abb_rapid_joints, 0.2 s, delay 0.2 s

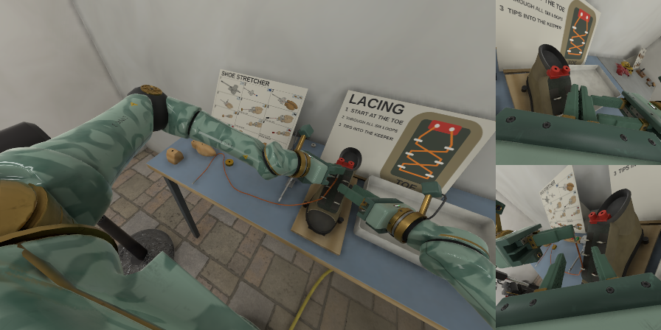R joints 44 38 -56 111 55 -33 37, 524 -28 179, 55 77 -32, 68 -64 -37, 46. L joints 90 38 -109 109 -2 -30 124, 558 18 198, 65 -69 -33, -60 -73 33, 3. Torso joints 335. Base. Camera 135 43 572, 58 37 -72, 54 -84 0
T_ROB_R: MoveAbsJ [44.0,38.3,-55.7,111.3,54.5,-32.6,37.1], vmax, fine, tool0;
T_ROB_R: g_MoveTo 45.6;
T_ROB_L: MoveAbsJ [89.7,38.1,-108.7,109.1,-1.9,-30.3,123.6], vmax, fine, tool0;
T_ROB_L: g_MoveTo 3.0;
Set_torso [334.7];
Set_base [0.0,0.0,0.0];

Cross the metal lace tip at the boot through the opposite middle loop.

T_ROB_R: MoveAbsJ [45.3,33.3,-56.5,106.7,53.2,-32.6,36.4], vmax, fine, tool0;
T_ROB_R: g_MoveTo 7.6;
T_ROB_L: MoveAbsJ [89.7,38.0,-108.7,109.2,-1.9,-30.4,123.6], vmax, fine, tool0;
T_ROB_L: g_MoveTo 0.1;
Set_base [-0.1,0.0,0.0];
